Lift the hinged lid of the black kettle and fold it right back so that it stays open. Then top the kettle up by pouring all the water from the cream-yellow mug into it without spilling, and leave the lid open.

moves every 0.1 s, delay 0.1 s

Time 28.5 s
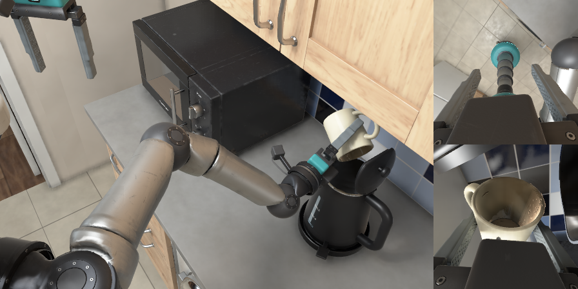C546 R574663417571484569490594532078e475635377 L436606392500600500598500479080e380570364

hold
hold
R499500501498500499500
R499501502495500499500
R498503504492500498500
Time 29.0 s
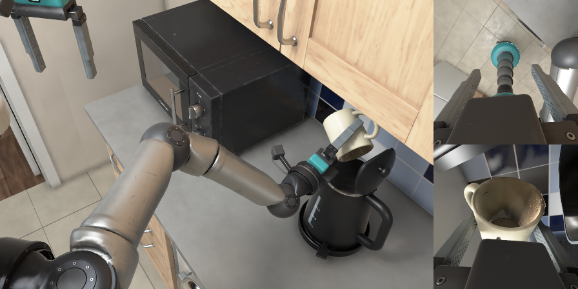C546 R574663417571485569490595530078e475635377 L436606392499600500598500479080e380570364

R498503506489500496500
R497504508486500495500
R497504509484500494500
R496503510483500494500
R496501510483500494500
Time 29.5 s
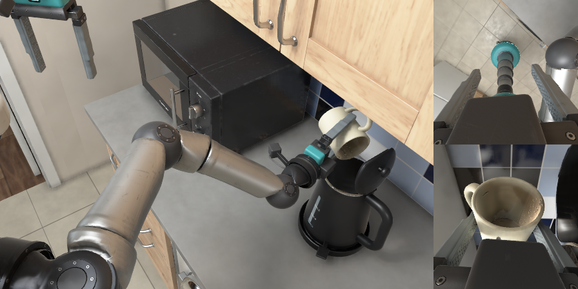C546 R572666422570497571498600505078e471635378 L436606392499600500598500479080e380570364

R496499511483500495500
R496498511483500495500e492491502
R496498511484500494500e493490502
R496497511484500494500e492493501
R496497512483500494500e492494501
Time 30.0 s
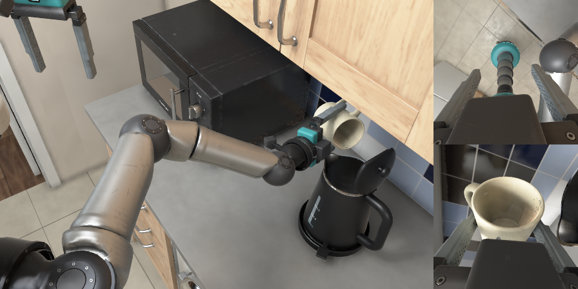C546 R570666428571514569509596472078e466632379 L436606392499600500598500479080e379570364

R496497512483500494500
R495498511483500495500
R495498511484500495500
R494498511485498494500
R492500510485496493500
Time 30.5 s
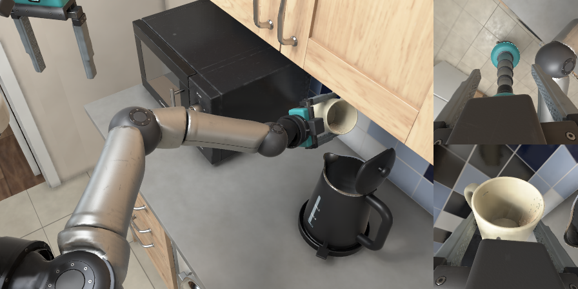C546 R568665434573528562518580443078e462628380 L436606392500600500598500479080e379570364

R488504510486494493500
R483509509488492493500
R479514509490489493500
R477516509492487493500
R476516508492487493500e488514500
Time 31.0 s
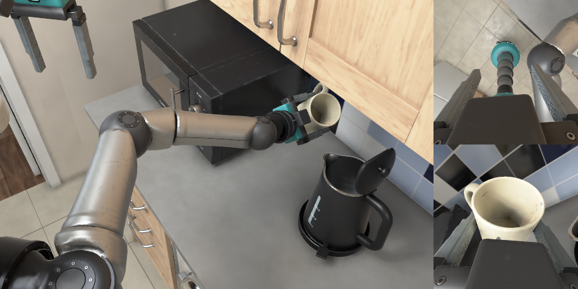C546 R559670440567534566538561430078e458630380 L436606392499600500598500479080e379570364

R475516508491486493500
R475517508491486493500
R475518507492486493500
R475517508492486493500
R476516508492486493500
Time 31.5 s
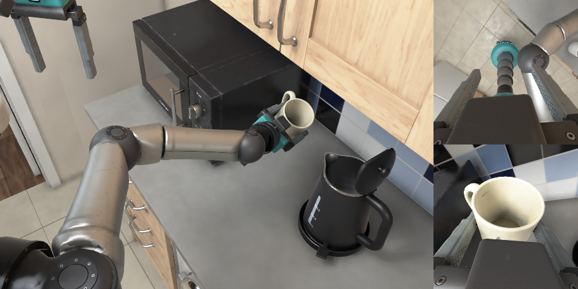C546 R546680444553538576563543435078e452639380 L436606392499600500598500479080e379570364

R475517507491486493500
R475518505491486493500e494510498
R477520499493486493500e496511498
R480522492494486493500
R483526481495486493500
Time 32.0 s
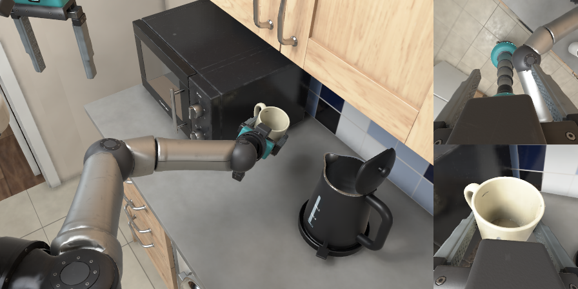C546 R532690446537544582584523450078e448646379 L436606392500600500598500479080e379570364

R485529473497485494500
R487532466498485494500
R489532462498485494500e506529489
R488532461499485494500e509528488
R488532462499485494500e510529486
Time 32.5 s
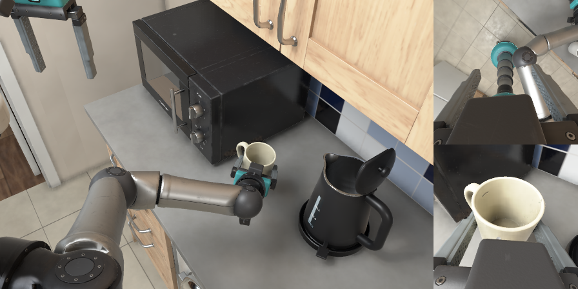C546 R524707430518546587596509475078e448661374 L436606392499600500598500479080e379570364

R490531466499487495500e510528485
R492527471499489496500e510523486
R494523479499492497500
R496518487499495498500
R498513494
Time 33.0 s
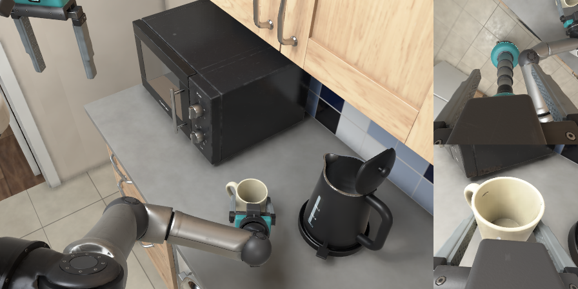C546 R519723414503547588600501496078e453674366 L436606392500600500598500479080e379570364

R499509499
R500506500
R500503500
R500501500
hold
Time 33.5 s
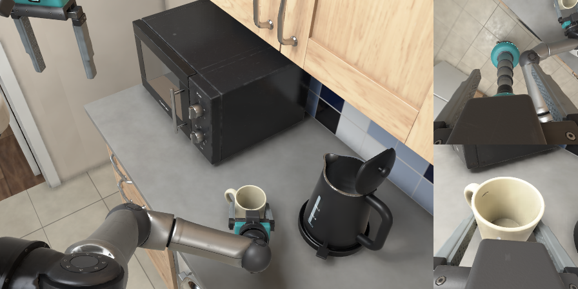C546 R519727413503547588600500497078e454677364 L436606392500600500598500479080e379570364

hold
R500500500500500500510
hold
R500500498
R500498494
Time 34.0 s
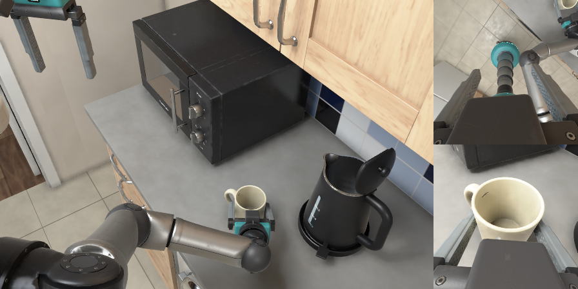C546 R519727413503547588600500497080e453677364 L436606392500600500598500479080e379570364

R500495489
R499491484
R499487479e500500501
R499484476e501499501
R500479479503500500500e502500500
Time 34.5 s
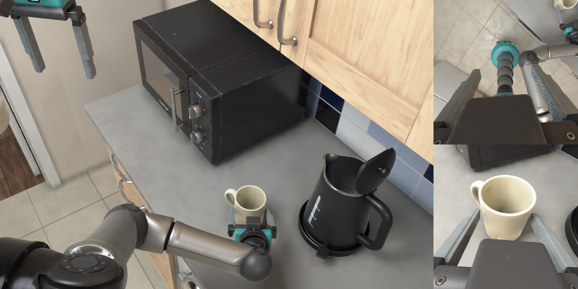C546 R519722405503547588600500497080e453677364 L436606392500600500598500479080e379570364

R500474486508500500500e504499501
R500471495512499500500e506497503
R501469503515499500500e506494504
R501469507516500500500e505493505
R500469509516500500500e504493505
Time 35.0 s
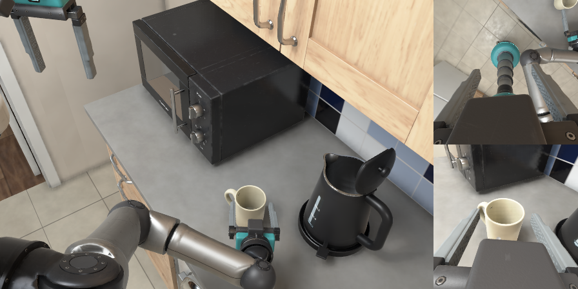C546 R519706401503529596600500497080e455676365 L436606392499600500598500479080e379570364

R500474507513500500500e503494505
R500482505510500500500e503495504
R500490502506500500500
R501496501
hold
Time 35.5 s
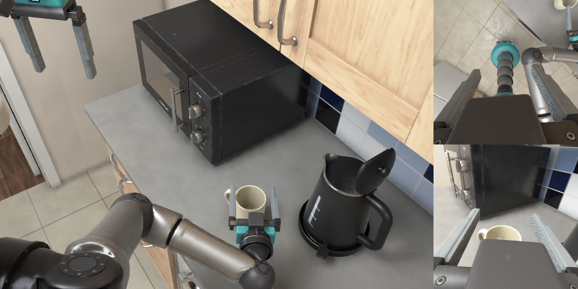C546 R519696403503511599600500497080e456673368 L436606392500600500598500479080e379570364

hold
hold
hold
hold
hold
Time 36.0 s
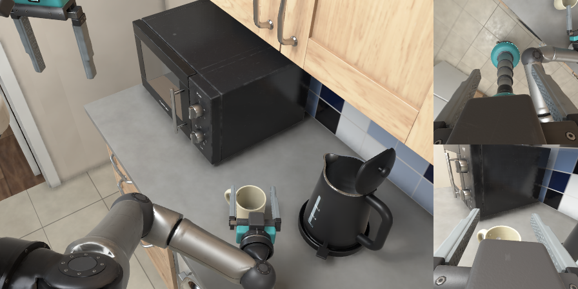C546 R519696404503511599600500497080e456673368 L436606392500600500598500479080e379570364

hold
hold
hold
hold
hold
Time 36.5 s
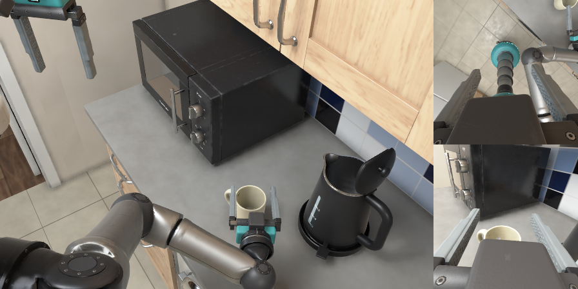C546 R519696404503511599600500497080e456673368 L436606392500600500598500479080e379570364

hold
hold
hold
hold
hold
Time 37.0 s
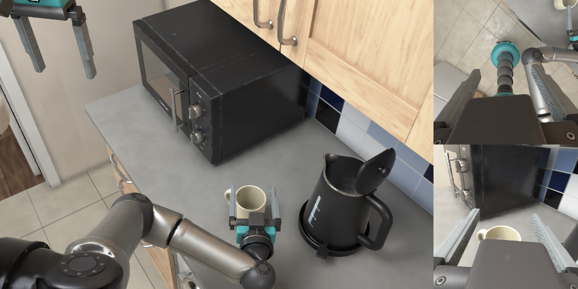C546 R519696404503511599600500497080e456673368 L436606392500600500598500479080e379570364

done
